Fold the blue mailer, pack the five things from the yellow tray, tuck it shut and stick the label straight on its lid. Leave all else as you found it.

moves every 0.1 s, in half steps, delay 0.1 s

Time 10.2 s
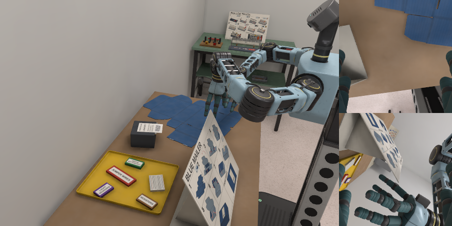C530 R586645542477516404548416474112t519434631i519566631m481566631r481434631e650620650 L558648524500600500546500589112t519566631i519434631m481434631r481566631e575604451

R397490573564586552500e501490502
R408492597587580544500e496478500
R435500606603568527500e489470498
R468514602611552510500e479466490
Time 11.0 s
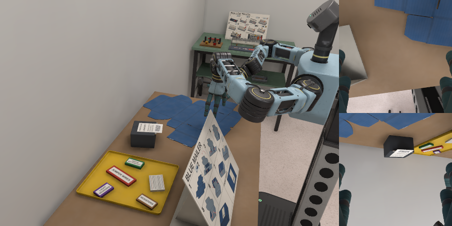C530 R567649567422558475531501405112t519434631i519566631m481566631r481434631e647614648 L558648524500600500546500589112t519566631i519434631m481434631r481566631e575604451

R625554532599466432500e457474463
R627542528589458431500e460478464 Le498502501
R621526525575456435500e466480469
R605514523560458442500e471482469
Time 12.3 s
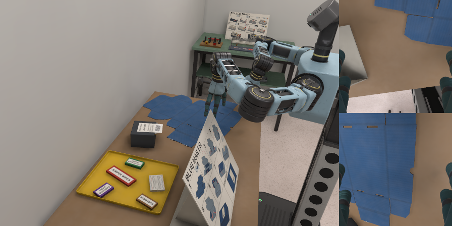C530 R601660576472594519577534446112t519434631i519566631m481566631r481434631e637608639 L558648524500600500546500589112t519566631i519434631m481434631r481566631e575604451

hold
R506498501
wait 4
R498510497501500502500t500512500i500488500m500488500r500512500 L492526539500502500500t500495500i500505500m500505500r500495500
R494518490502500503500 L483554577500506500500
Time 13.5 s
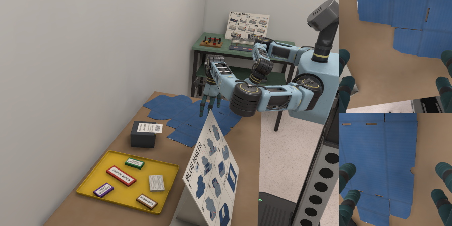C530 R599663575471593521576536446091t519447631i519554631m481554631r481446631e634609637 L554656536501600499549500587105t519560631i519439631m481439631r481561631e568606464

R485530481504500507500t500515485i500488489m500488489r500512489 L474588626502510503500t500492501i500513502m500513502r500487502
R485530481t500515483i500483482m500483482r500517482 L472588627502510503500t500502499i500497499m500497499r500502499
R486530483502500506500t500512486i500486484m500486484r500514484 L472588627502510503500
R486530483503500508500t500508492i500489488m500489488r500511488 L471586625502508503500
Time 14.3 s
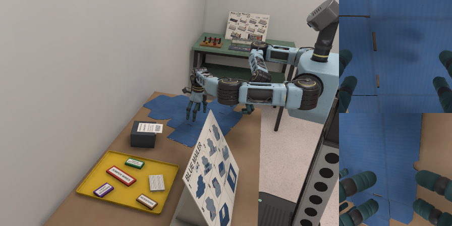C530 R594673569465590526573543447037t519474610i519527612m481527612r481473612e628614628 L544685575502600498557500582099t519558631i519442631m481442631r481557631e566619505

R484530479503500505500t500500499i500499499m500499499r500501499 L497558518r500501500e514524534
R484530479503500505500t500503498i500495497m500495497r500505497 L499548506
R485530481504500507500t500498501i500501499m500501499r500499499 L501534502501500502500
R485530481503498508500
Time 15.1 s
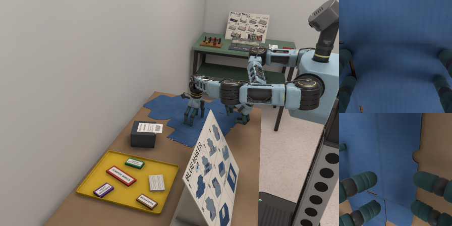C530 R588683563459587529570550450033t519475610i519524609m481524609r481476609e624619619 L543696582500600500558500581101t519558631i519441631m481441631r481558631e570624514

R481530481504500507500
R483530485 Lt500500501
R488522489 Li500502501
R494512494499500503500
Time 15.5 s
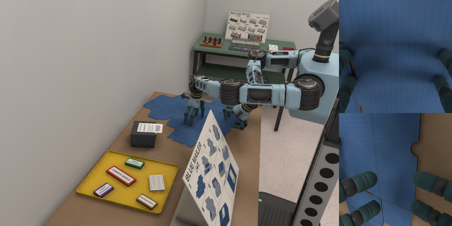C530 R585688560457584532569554451033t519475610i519524609m481524609r481476609e623621614 L543696582500600500558500581101t519558631i519441631m481441631r481558631e570624514

R496504498 Lm500502501
hold
hold
hold
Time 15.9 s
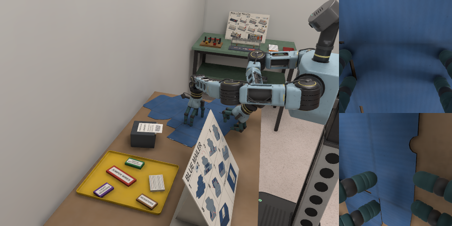C530 R584690559456584532568554451033t519475610i519524609m481524609r481476609e622622613 L543696582500600501558500581101t518558631i519441631m481441631r481558631e570624513

hold
Lm500502502
R497502502
hold
Lt500500499i500502501
Li500502501m500503501
hold
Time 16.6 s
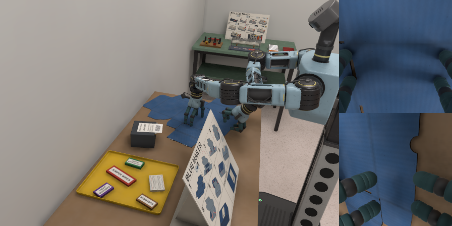C530 R584690559456584532568554451033t519475610i519524609m481524609r481476609e622622613 L543696582500600500558500581100t518558631i519442631m481441631r481558631e570624514

hold
Lt501500500
R498510501
R497528502 Lt501500501
R494544502 L500520500
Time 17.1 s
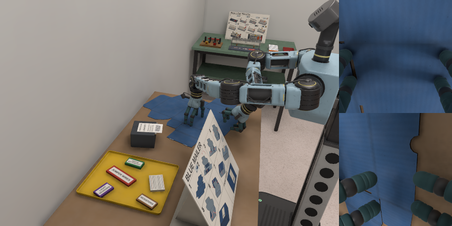C530 R584690559456584532568554451033t519475610i519524609m481524609r481476609e622622613 L543696582500600500558500581100t519558631i519442631m481442631r481558631e570624514

R493548504
R488540508 Lt500499500m500503500
R484524512
R479512516
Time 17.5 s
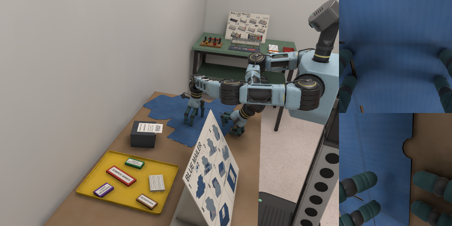C530 R583696559456584532568554451033t519475610i519524609m481524609r481476609e623626612 L543696582500600500558500581100t519558631i519442631m481442631r481558631e570624514

R478504517 Li500502500
R478500517501500502500i500501501m500501501
R479496516504500507500 Lt499499501
R479488516510500512500i500501501
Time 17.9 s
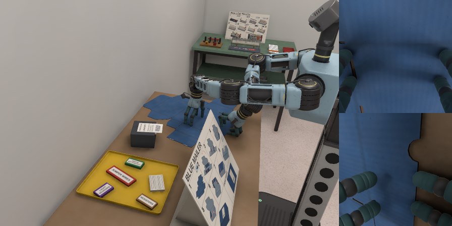C530 R581698560456584531568554451033t519475610i519524609m481525609r481476609e623626613 L543696582500600500558500581100t519558631i519442631m481442631r481559631e570624514

R482480516516502521500 Lr500499501
R485472514520502528500 Lr500498501
R486466511521502529500i500499499 Li500502501m500504502
R486464511520502528500m500497498 Lr500497501
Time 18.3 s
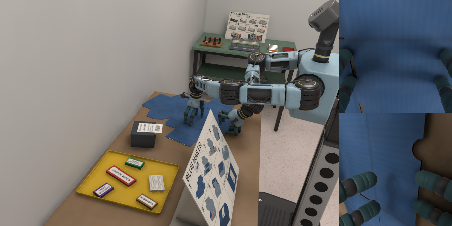C530 R579695562449578536564562455036t519475610i519527611m481527611r481475609e622624611 L542696583499600501558500581101t519559631i519442631m481441630r481560631e570624514

R483464514516502525500i500498498m500497497 Lt499497500r500496501
R478462517513504520500i500499499m500496497
R468456525510504515500e497470502
R458454531e500466514 Lm500505502r500496501
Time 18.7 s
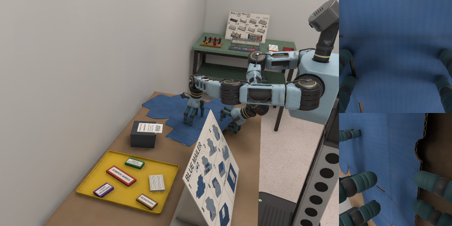C530 R578690562440569541556573461034t519475610i519525610m481526610r481475609e621622609 L542696583499600500558500581101t518559631i519442631m481441631r481560631e570624514

R449456540i500501501e502464522 Lt500498501r500495501
R443462544 Lm500506502
R439472546i500503503m500501502
R438486547i500504505m500502503
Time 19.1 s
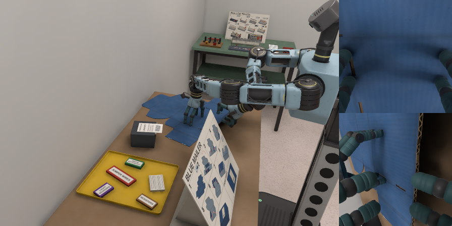C530 R573682566438565544553576462031t519475610i519522607m481523606r481475609e621616611 L542696583499600500558500581100t518558631i519442631m481440631r481559631e570624514

R438502547i500506506m500504504 Lm500507502r500495502
R438518547t500505500i500500504m500499504r500504500 Lt500498501
R439534546i500501504 Lr500494502
R446542542t500500499i500503504m500503504r500501500
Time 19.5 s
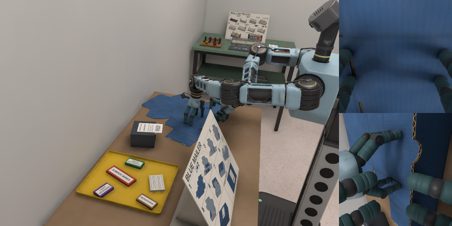C530 R563679573438565544552576461025t519476610i519517605m481518605r481476609e622614614 L542696583499600500558500581100t518558631i519442631m481441631r481559631e570624514

R458534534t500502498i500499501m500500502r500505498 Li500503501m500508501r500494501
R472522523t500501500i500502502m500503503r500501500
R485514514r500501500 Lr500493501
R501498502497500495500t500496501i500509502m500510503r500495501 Lm500508502
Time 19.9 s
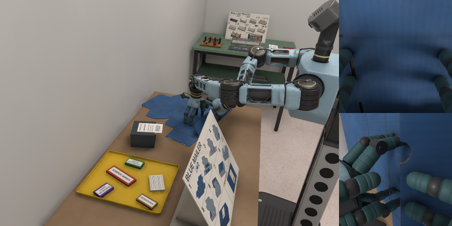C530 R556684578438564545552577462023t519479608i519518608m481518607r481480608e622617615 L542696583499600500558500581100t518558631i519442631m481441631r481559631e570624514

R519478488490500485500i500510502m500511503r500495501
R529464479484500475500i500509501m500511502 Lt501498500
R531462478479500471500i500504500m500508501 Lm500508502
R524466482478500469500i500500499m500506501
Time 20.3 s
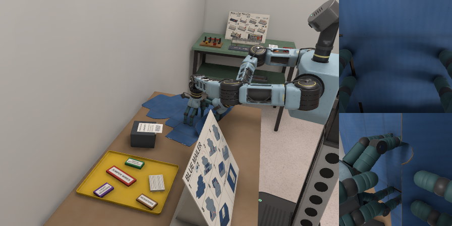C530 R558682577442570542556572459034t519476609i519526610m481526610r481476609e623615617 L542696583499600501558500581100t518558631i519442631m481441631r481558631e570624513

R519472485477500467500
R516476488477500467500m500505500
R514478489477500467500i500499500 Lm500509502r500494502
R512482490480500472500i500500501m500504499
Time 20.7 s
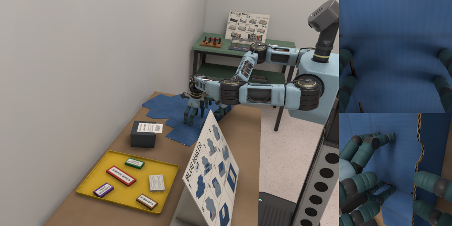C530 R562678574455583533567556451034t519475609i519525609m481527611r481475610e624613620 L542696583499600500558500581100t519558631i519442631m481441631r481558631e570624514

Rm500501499 Lr500493502
Rm500499499 Lt500498501m500509503
R502498499
R500500500499500498500i500500499
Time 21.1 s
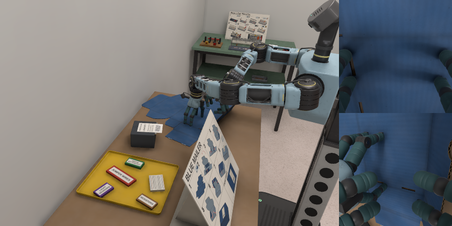C530 R563676573465590525573543447034t519475609i519525610m481526610r481475610e625613621 L542696583500600500558500581100t519558631i519442631m481441631r481558631e570624514

R500500500 Lr500493502
hold
R507502503 L503518498i500503501
R541506516498500497500e515494531 L505506497
R580512532497500495500e532492560 L505490497m500510502
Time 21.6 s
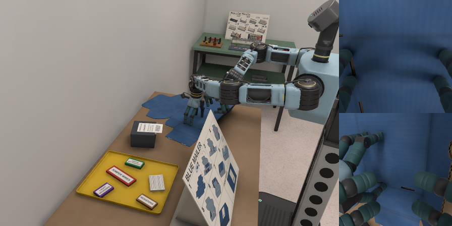C530 R564676573466591525573542447034t519475609i519525609m481526610r481475610e625613621 L542696583500600500558500581100t519558631i519442631m481442631r481558631e570624514

R612516545496500493500 L505476497
R620522549496500493500 L503460493m500508501r500494502
R591536542 L501442471t499500500i500499500m500501500r500500501
R549552532 L498430444t500501499i500498499m500494498r500505499
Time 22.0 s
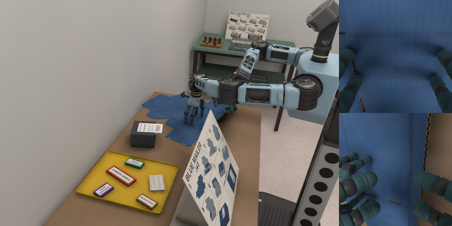C530 R575678578467592523574540446034t519475609i519525609m481525610r481475610e631612632 L543695583500600500558500581096t519557632i519444632m481449633r481553632e569622512

R512562523500500496500 L495424422t500502499m500492498
R492564517t500505500i500495500m500496500r500504500 L493422412r500504498
R490546511 L494420409t500501500e484456408
R494526506t500505500i500495500m500496500r500504500 L496424412
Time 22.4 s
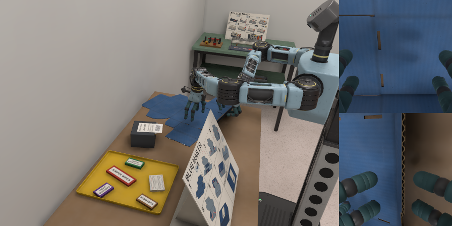C530 R583687583470593522575538446032t519476609i519524609m481525610r481476610e634616636 L542682573499600501558500581099t519558631i519443631m481444631r481557632e565617500

Rt500505500i500495500m500494500r500506500 L499442436r500501500
Rt500505500i500495500
Rt500505500i500495500m500494500r500505500
Rt500505500i500495500m500494500r500505500
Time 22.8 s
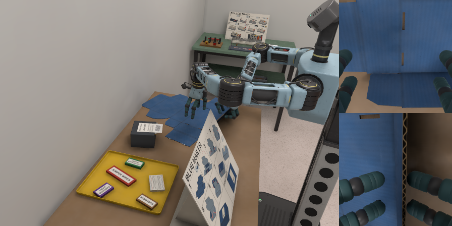C530 R582690584470593522575537446019t519483609i519518609m481519610r481482610e634618636 L541673562499600501558500581100t519558631i519442631m481443631r481558631e564611488

Rt500505500i500495500m500494500r500505500
Rt500505500i500495500m500494500r500505500 L502498499
Rt500505500i500495500m500494499r500505500
Rt500505500i500495500m500494499r500505500
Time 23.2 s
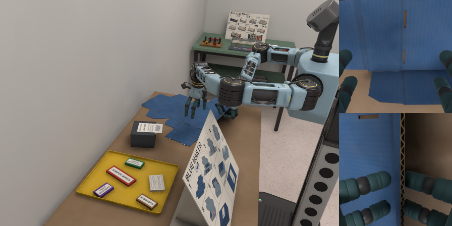C530 R581690584470593522575537446009t519488609i519513609m481513610r481487610e634618636 L541672561500600500558500581100t519558631i519442631m481443631r481558631e564611488

R503498498t500505500i500495500m500494499r500505500 L503498498
R505498497t500500499i500495500m500500499r500505500
Rt500502498i500497498m500496497r500503498
Rt500506494i500492492m500491492r500507493
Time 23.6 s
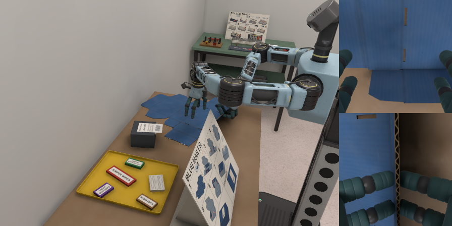C530 R582690584470593522575537446000t519493610i519508610m481509610r481492610e634618636 L541672561500600500558500581100t519558631i519442631m481443631r481558631e564611488

Rt500510492i500487488m500486488r500512488
Rt500510492i500487488m500486488r500513488
Rr500512490
R505500504
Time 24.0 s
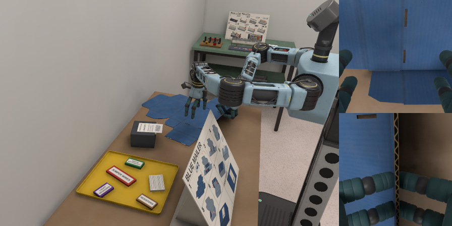C530 R582690584470593522575537446000t519494608i519507608m481507608r481494608e634618636 L541672561500600500558500581100t519558631i519442631m481443631r481558631e564611488

R514500510500498500500
R521500518500494500500
R531498525500492500500
R537498531498490501500
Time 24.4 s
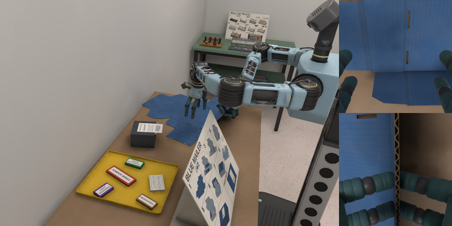C530 R584690585469593521576537447000t519494608i519507608m481507608r481494608e635618637 L541672561500600500558500581100t519558631i519442631m481443631r481558631e564611488

R543498537498490501500
R544500538500488500500
R544500538500488500500
R540500536500490500500
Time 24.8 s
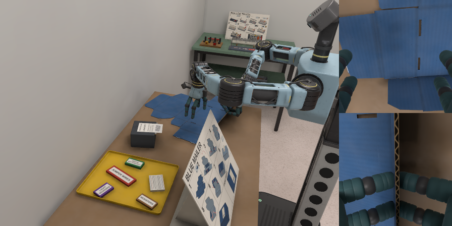C530 R590690591468593519579538452000t519494608i519507608m481507608r481494608e642617644 L541672561500600500558500581100t519558631i519442631m481443631r481558631e564611488

R534500531500492500500
R528500525500494500500
hold
R510498508
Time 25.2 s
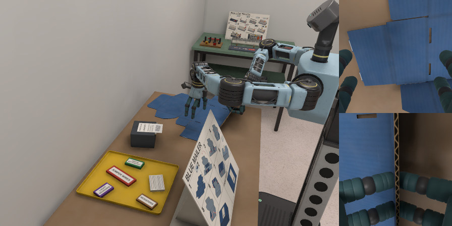C530 R595690595467593518581538456000t519494608i519507608m481507608r481494608e648616649 L541672561500600500558500581100t519558631i519442631m481443631r481558631e564611488

hold
hold
R502498499500500500500
hold
B499495506
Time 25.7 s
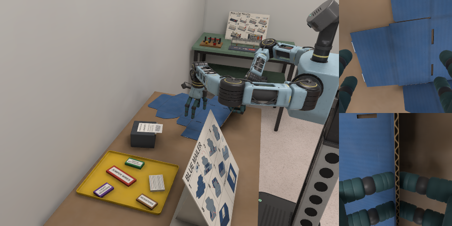C530 R596690597467593518582538457000t519494608i519507608m481507608r481494608e650615650 L541672561500600500558500581100t519558631i519442631m481443631r481558631e564611488

B496485518
B493473534
B490461548
B488452559
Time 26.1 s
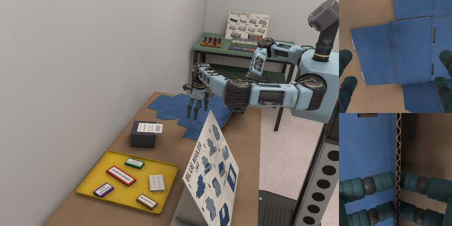C530 R596690596466593515585538462000t519494608i519507608m481507608r481494608e648615653 L544672557500600500552500585100t519558631i519442631m481443631r481558631e570611487

B487445567
B487441572
B487440573
B488443571
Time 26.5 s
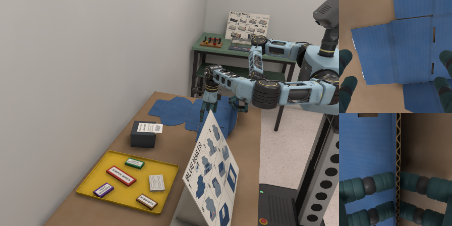C530 R601690599463593508590538480000t519494608i519507608m481507608r481494608e640615664 L558672550500600500534500594100t519558631i519442631m481443631r481558631e595611486

B489448564
B490456555
R501500497 B491466543
Rt500508495i500487488m500487490r500511491 B494477528
